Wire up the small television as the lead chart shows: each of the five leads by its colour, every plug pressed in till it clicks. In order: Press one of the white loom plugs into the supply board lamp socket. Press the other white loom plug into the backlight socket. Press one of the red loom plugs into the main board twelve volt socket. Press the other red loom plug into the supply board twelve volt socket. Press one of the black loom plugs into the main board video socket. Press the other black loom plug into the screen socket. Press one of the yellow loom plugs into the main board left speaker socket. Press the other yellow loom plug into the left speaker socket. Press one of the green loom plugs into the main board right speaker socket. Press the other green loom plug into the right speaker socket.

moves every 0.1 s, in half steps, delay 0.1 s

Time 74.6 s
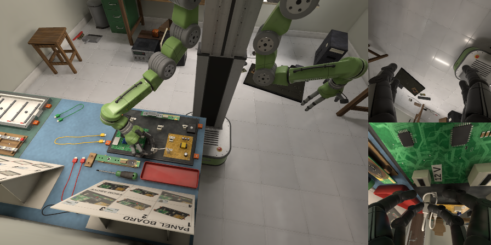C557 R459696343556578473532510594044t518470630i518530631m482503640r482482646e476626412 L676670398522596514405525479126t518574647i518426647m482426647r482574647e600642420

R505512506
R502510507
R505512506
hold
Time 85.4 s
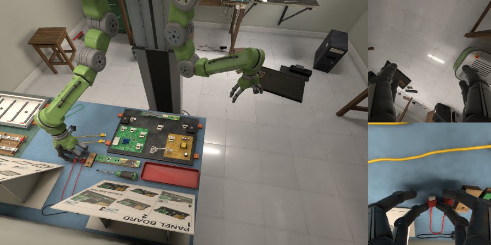C557 R367702335499596474600500497044t518470630i518530631m482520647r482491643e395625421 L583670412523596514405525480126t518574647i518426647m482426647r482574647e507642434

R501458504494524500500
R500444515494532500500
R498426520494538500500
R494412529493542502500
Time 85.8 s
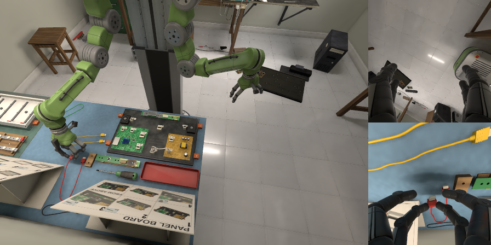C557 R367694336494595471598500481044t518470630i518530631m482520647r482491643e398624426 L583670412523596514405525480126t518574647i518426647m482426647r482574647e507642434

R489404536493544502500
R486396542493544502500
R483394545493544504500
R480394546494544505500
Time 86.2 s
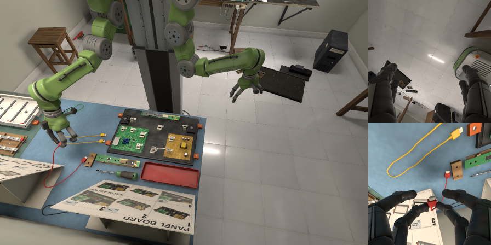C557 R365671344481593469585500448044t518470630i518530631m482520647r482491643e401619435 L583670412523596514405525480126t518574647i518426647m482426647r482574647e507642434

R478394548494544505500e507482519
R471398550496544505500e504494509
R466404553496544507500e499504502 Le502502501
R457408556496544507500e495504494 Le500498500
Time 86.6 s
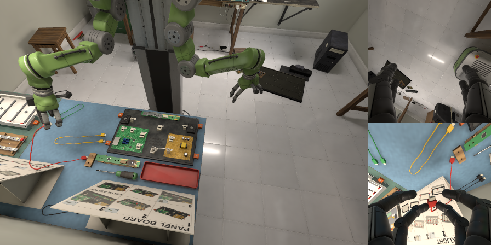C557 R359649354468591472565499424044t518470630i518530631m482520647r482491643e403616440 L583670412523596514405525480126t518574647i518426647m482426647r482574647e507643434

R451414561498544508500e493496490
R447420562498544508500e489490486
R445426561500542508500e487492482 Le500500500
R451436553500536506500e485488479
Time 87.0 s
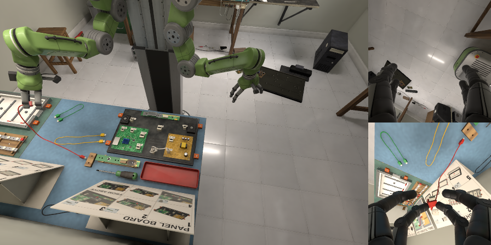C557 R349631367457588481538499408044t518470630i518530631m482520647r482491643e403616440 L583670412523596514405525480126t518574647i518426647m482426647r482574647e507642434

R461448543501530504500e487488480
R470464531501522504500e490490485
R482478520501514504500e494492492
R491490510e497494497
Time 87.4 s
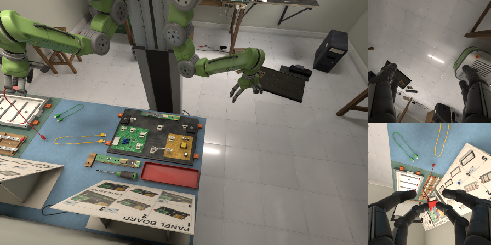C557 R342622374451587489521500402044t518470630i518530631m482520647r482491643e400614437 L583670412523596514405525480126t518574647i518426647m482426647r482574647e507642434

Re499498498
hold
hold
hold
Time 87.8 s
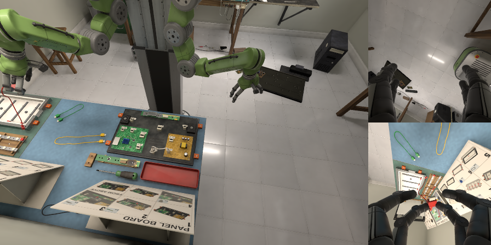C557 R341621375450586491518500402044t518470630i518530631m482520647r482491643e400613436 L583670412523596514405525480126t518574647i518426647m482426647r482574647e507642434

hold
hold
hold
hold
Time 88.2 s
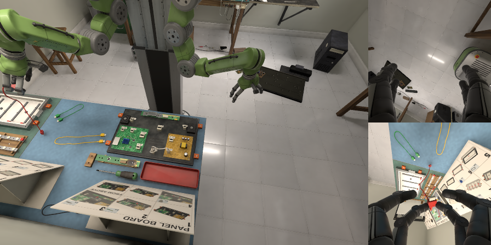C557 R341621375450586491518500402044t518470630i518530631m482520647r482491643e400613436 L583670412523596514405525480126t518574647i518426647m482426647r482574647e507642434

hold
hold
hold
hold
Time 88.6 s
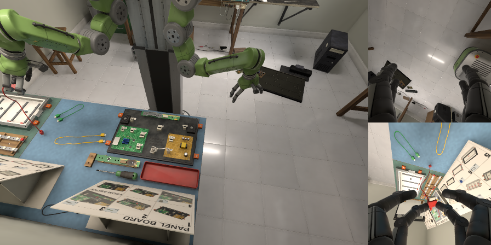C557 R341621375450586491518500402044t518470630i518530631m482520647r482491643e400613436 L583670412523596514405525480126t518574647i518426647m482426647r482574647e507642434

hold
Re496508493 Le500498500
Re495516488 Le500496500
R501502502
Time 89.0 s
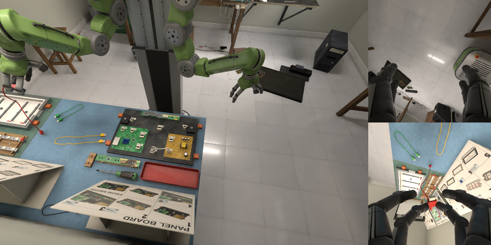C557 R341621375450586491518500402044t518470630i518530631m482520647r482491643e400614436 L583670412522596514405525480126t518574647i518426647m482426647r482574647e507642434

R508508507500504500500
R522518511499506502500
R537530515498510506500
R552548521498512506500
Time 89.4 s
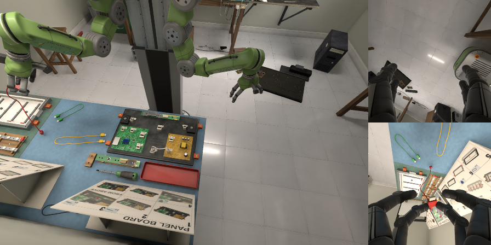C557 R344624377449586492515500401044t518470630i518530631m482520647r482491643e400616437 L583670412523596514405525480126t518574647i518426647m482426647r482574647e507642434

R564566525499516504500
R566580525499518502500
R564590523501516498500
R560596522500516492500
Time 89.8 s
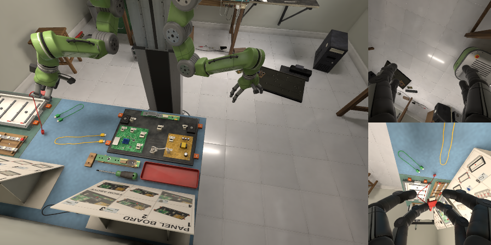C557 R356636381446584497505500400044t518470630i518530631m482520647r482491643e406621448 L583670412523596514405525480126t518574647i518426647m482426647r482574647e507642434

R555602520500514487500
R553604518500514485500
R552602515498516485500
R550598514498518485500e499518516 Le500498500
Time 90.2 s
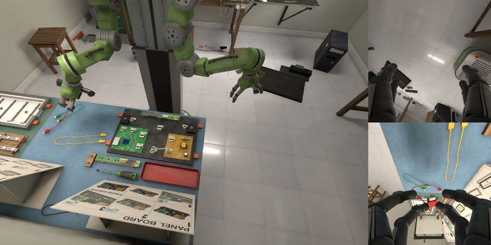C557 R368657385451587503494500400044t518470630i518530631m482520647r482491643e408624457 L583670412523596514405525480126t518574647i518426647m482426647r482574647e507642434

R549594512499522483500
R545588509497526482500
R544584506495532482500
R540580507494534484500
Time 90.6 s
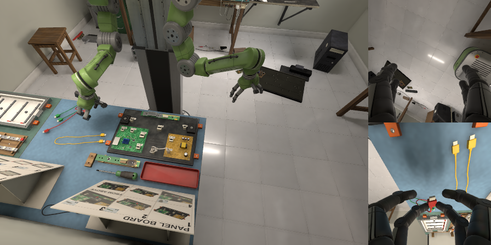C557 R380680387463593510475500403044t518470630i518530631m482520647r482491643e407627458 L583670412523596514405525480126t518574647i518426647m482426647r482574647e507641434

R534572506494530486500
R528564504493526488500
R520552502495518490500
R512542503496512493500
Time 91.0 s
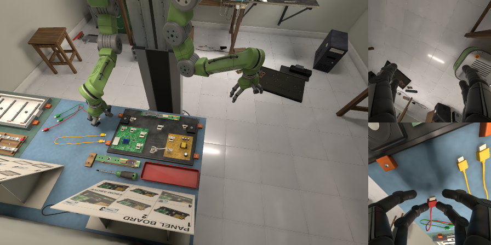C557 R387695388475596513455500411044t518470630i518530631m482520647r482491643e407629457 L583670412523596514405525480126t518574647i518426647m482426647r482574647e507641434

R506530502
R502520501
R499512502
R499506502500500500500
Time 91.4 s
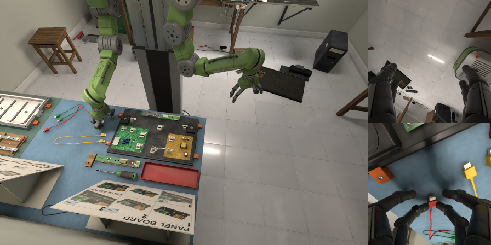C557 R389701388477597512451500413044t518470630i518530631m482520647r482491643e407630457 L583670412523596514405525480126t518574647i518426647m482426647r482574647e507641434

hold
hold
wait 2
Rm500502499r500491499
Rm500503498r500492498
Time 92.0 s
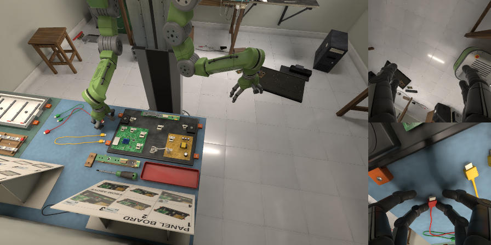C557 R389702388477597513451500413044t518470630i518530631m482520647r482491643e407630457 L583670412523596514405525480126t518574647i518426647m482426647r482574647e507641434

R499500502m500504498r500492498
Rm500503499r500489499
Rm500500501r500492503
Rm500498501r500497504
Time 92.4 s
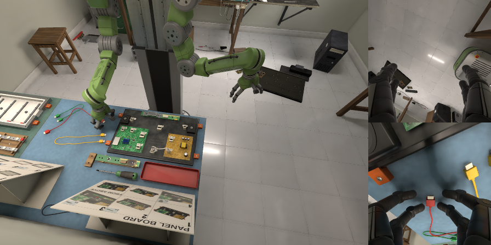C557 R389702388477597512451500413044t518470630i518530631m482523645r482482641e407630457 L583670412523596514405525480126t518574647i518426647m482426647r482574647e507641434

Rr500502503
Rr500502503
hold
hold
Re499508502 Le500498500
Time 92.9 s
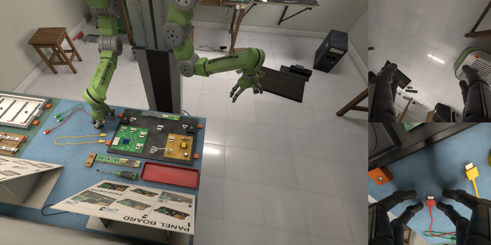C557 R389702388477597512451500413044t518470630i518530631m482521646r482479646e407630457 L583670412523596514405525480126t518574647i518426647m482426647r482574647e507641434

Re499518502 Le500496500
hold
hold
R498498501497500495500
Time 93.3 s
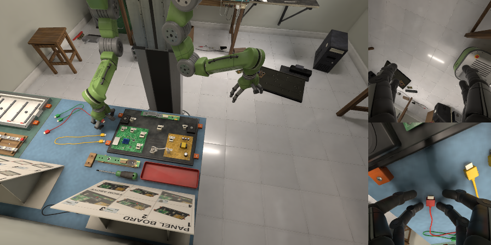C557 R389702388477597512451500413044t518470630i518530631m482521646r482479646e407633457 L583670412522596514405525480126t518574647i518426647m482426647r482574647e507641434

R498498501493502488500
R497496503488502478500
R494494505482502470500
R499500502500500500500
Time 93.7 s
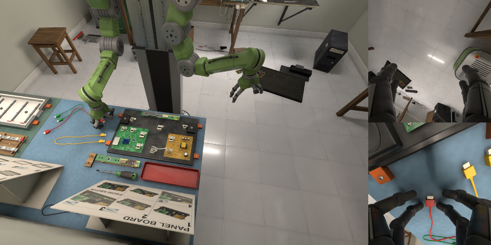C557 R389701388486599508451500413044t518470630i518530631m482521646r482479646e408632459 L583670412523596514405525480126t518574647i518426647m482426647r482574647e507641434

hold
hold
hold
hold
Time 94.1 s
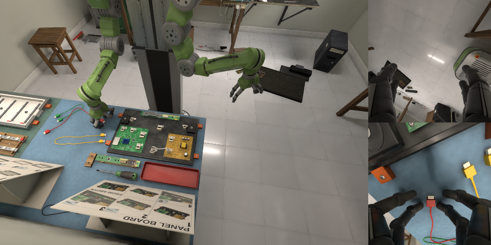C557 R389701389486599508451500413044t518470630i518530631m482521646r482479646e408632459 L583670412523596514405525480126t518574647i518426647m482426647r482574647e507641434

hold
hold
Re500512500 Le500498500
hold
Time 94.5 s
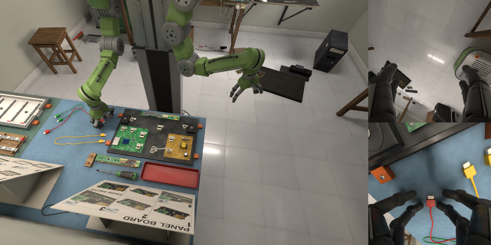C557 R389701389486599508451500413044t518470630i518530631m482521646r482479646e408632459 L583670412523596514405525480126t518574647i518426647m482426647r482574647e507641434

R498498499497500495500e503514505 Le500498500
R498496501491500487500
R495494503484500475500
R492492506481502465500
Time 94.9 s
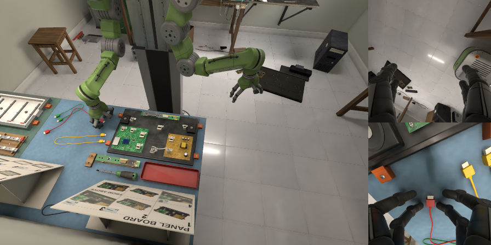C557 R389701388490599505451500413044t518470630i518530631m482521646r482479646e409635461 L583670412522596514405525480126t518574647i518426647m482426647r482574647e506641434

R492494506478502460500
R493494504475502457500e525508501 Le500498500
R492496506475502457500
R491496504477502458500
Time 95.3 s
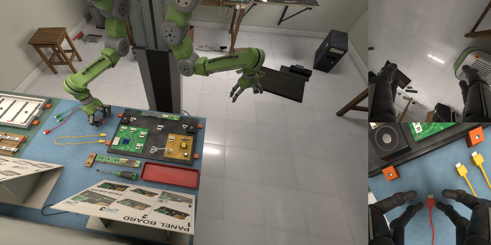C557 R388700389518598490450500414044t518470630i518530631m482521646r482479646e414635463 L583670412522596514405525480126t518574647i518426647m482426647r482574647e506641435

R489496503476502460500
R488496505474502459500
R490498505475502457500
R490500505475502457500
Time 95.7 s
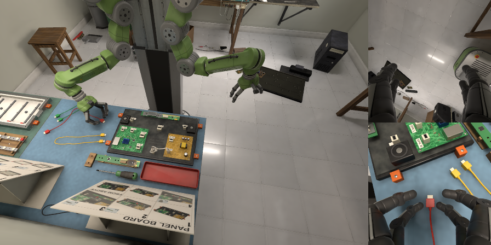C557 R387698389546584472448500414044t518470630i518530631m482521646r482479646e415636458 L583670412522596514405525480126t518574647i518426647m482426647r482574647e506640435

R490500505477502458500
R490502505476502460500
R490502505476502462500
R492504506478502467500
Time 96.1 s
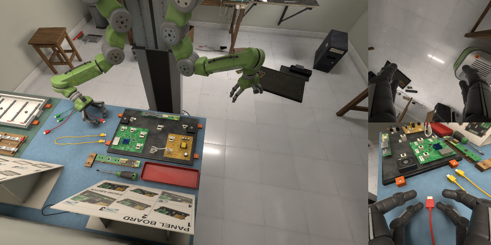C557 R386698390568560458447500415044t518470630i518530631m482521646r482479646e408637451 L583670412522596514405525480126t518574647i518426647m482426647r482574647e506640435

R494504505484500475500
R497502503490500485500
R499500502496500493500
hold
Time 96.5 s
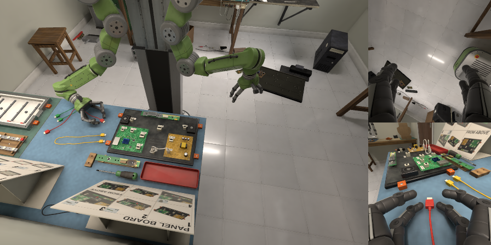C557 R384698390577540451446500416044t518470630i518530631m482521646r482479646e399637447 L583670412523596514405525480126t518574647i518426647m482426647r482574647e506640435

hold
R500500500500500500500
hold
hold
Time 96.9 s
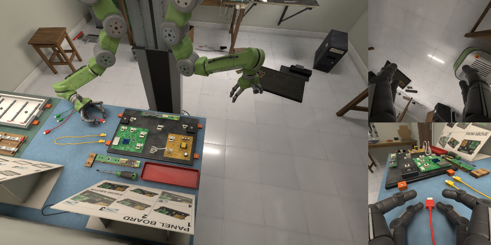C557 R385698390578539451446500416044t518470630i518530631m482521646r482479646e399638447 L583670412523596514405525480126t518574647i518426647m482426647r482574647e506641435

Rm500488499r500512499
Rm500481493r500519493
Rm500481493r500519493
Rm500482492r500518492
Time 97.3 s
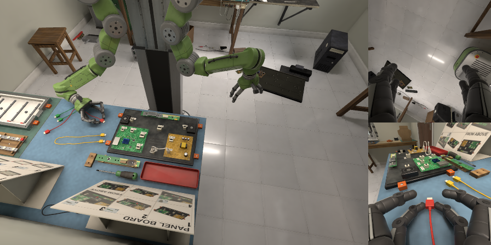C557 R385698390578539451446500416044t518470630i518530631m482515646r482485646e399638447 L583670412523596514405525480126t518574647i518426647m482426647r482574647e506641435

Rm500482492r500518492
hold
hold
hold
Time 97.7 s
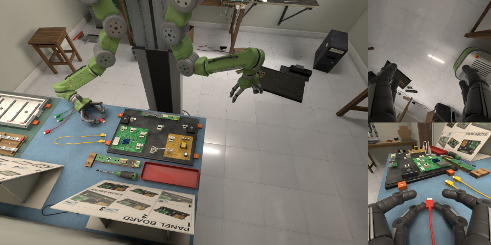C557 R385698390578539451446500416044t518470630i518530631m482515645r482485645e399638447 L583670412523596514405525480126t518574647i518426647m482426647r482574647e506641435

hold
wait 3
R502496501508498515500
R505492497518496530500
R509490496521496535500
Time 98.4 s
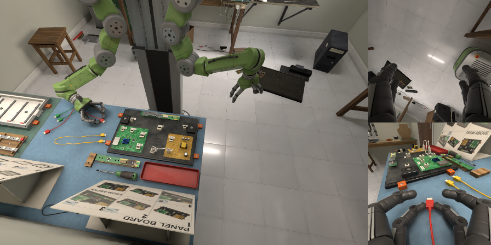C557 R385698390576543452447500415044t518470630i518530631m482515645r482485645e400637448 L583670412523596514405525480126t518574647i518426647m482426647r482574647e506641435

R509490496521496535500
R509488496520492537500
R509486496520488539500
R509484496520488539500
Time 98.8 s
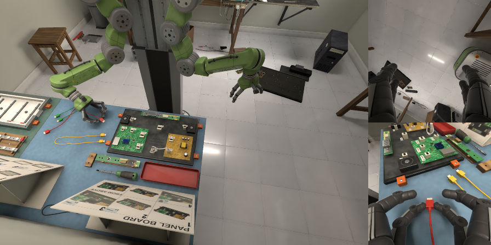C557 R386697390563569464450500413044t518470630i518530631m482515645r482485645e410636452 L583670412523596514405525480126t518574647i518426647m482426647r482574647e506641435

R511482497519488537500
R517480499517484536500
R521478498516482538500
R525476499514480539500
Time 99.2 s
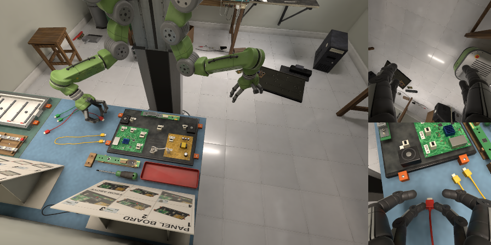C557 R388694389543588480460499409044t518470630i518530631m482515645r482485645e414634458 L583670412523596514405525480126t518574647i518426647m482426647r482574647e506641435

R527474500512478537500
R499500502500500500500
hold
R491508504497506489500
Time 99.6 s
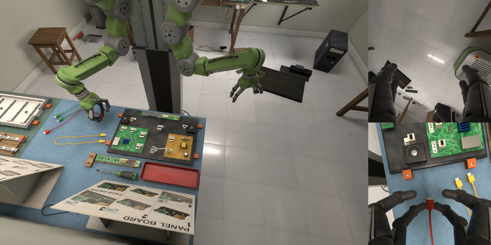C557 R392690389526596490469499405044t518470630i518530631m482515645r482485645e413633462 L583670412523596514405525480126t518574647i518426647m482426647r482574647e506640435

R491508502497506489500
hold
R493506502496506491500
hold
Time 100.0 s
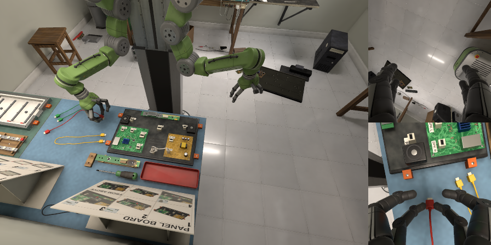C557 R391691389527596490469499405044t518470630i518530631m482515645r482485645e414633462 L583670412523596514405525480126t518574647i518426647m482426647r482574647e506641435

hold
hold
hold
hold
R530472503503480511500
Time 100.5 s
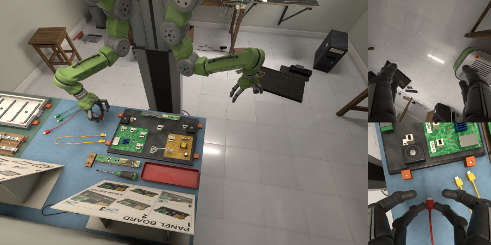C557 R391691389531594488466499406044t518470630i518530631m482515645r482485645e414633461 L583670412523596514405525480126t518574647i518426647m482426647r482574647e506640435

R563444504506460523500
R499502502500500500500
R498500501
hold
hold
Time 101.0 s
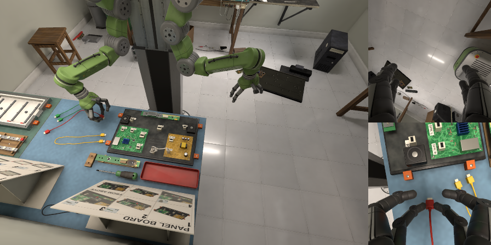C557 R392690389529595489470498405044t518470630i518530631m482515645r482485645e414632462 L583670412522596514405525480126t518574647i518426647m482426647r482574647e506640435

hold
R499500502500500500500
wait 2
R501498496
R503498488
R507498477
R509496469
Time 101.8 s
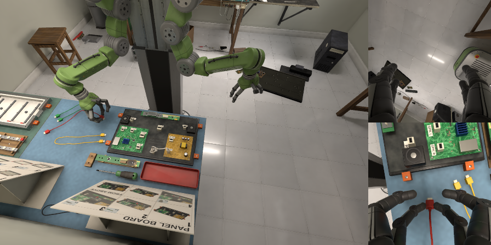C557 R392690387529595489470498405044t518470630i518530631m482515645r482485645e413632461 L583670412522596514405525480126t518574647i518426647m482426647r482574647e506640435

R510496465
R509494463
R509496467
R509496469
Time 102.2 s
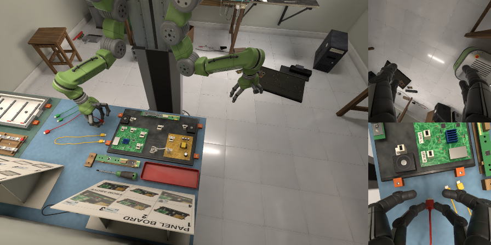C557 R394689381528595489470498405044t518470630i518530631m482515645r482485645e410633457 L583670412523596514405525480126t518574647i518426647m482426647r482574647e506640435

R507496477
R504498485
hold
hold
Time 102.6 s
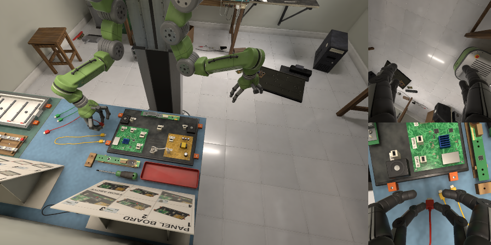C557 R396688375528595489470498405044t518470630i518530631m482515645r482485645e408633453 L583670412523596514405525480126t518574647i518426647m482426647r482574647e506640435

hold
R506494500499496502500
R516490496501490502500
R529482494500482506500
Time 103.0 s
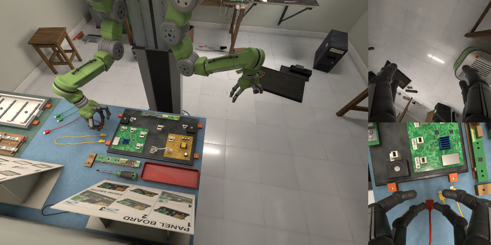C557 R397688375528596490472498404044t518470630i518530631m482515645r482485645e408633453 L583670412523596514405525480126t518574647i518426647m482426647r482574647e506640435

R545472490502474509500
R560464488503464511500
R571458485502458513500
R577456485500454515500
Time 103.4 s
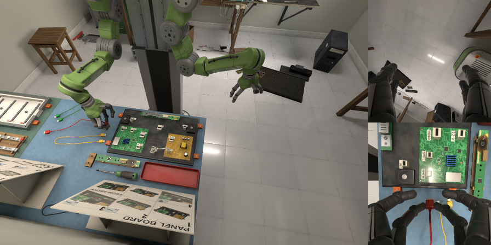C557 R407682373522598497493498400044t518470630i518530631m482515645r482485645e407631451 L583670412523596514405525480126t518574647i518426647m482426647r482574647e506640435

R582456484497452516500
R585462485497450516500
R587468488497450516500
R587472488496452515500e519496464
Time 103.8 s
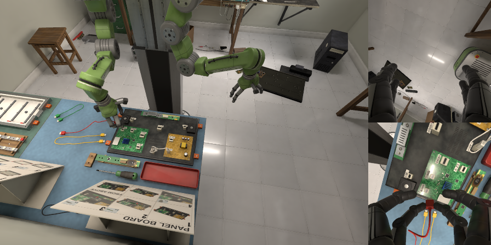C557 R425673369509600501529498404044t518470630i518530631m482515645r482485645e407628444 L583670412523596514405525480126t518574647i518426647m482426647r482574647e506640435

R583478487492452512500e523500465
R573488479492452512500
R560498472490452512500
R543510460488452511500
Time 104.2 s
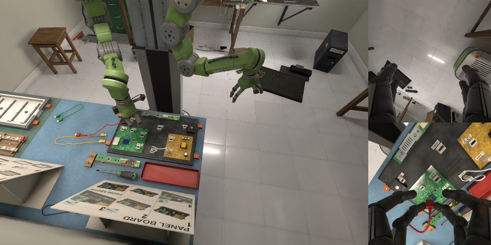C557 R441670365498600498561499421044t518470630i518530631m482515645r482485645e412627436 L583670412523596514405525480126t518574647i518426647m482426647r482574647e506641434

R526524453486450511500
R512534451485452508500
R500542456485452508500
R494546469483452508500
